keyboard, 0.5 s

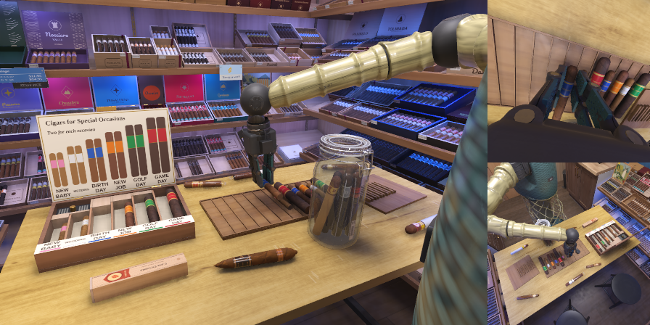R 61 357 809, 11 99 5, 91 -13 39, 20. Base. Camera 1189, 0 36 93, 100 -1 0

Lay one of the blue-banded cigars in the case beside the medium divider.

> a104 r20 s35 i3 j3 x3
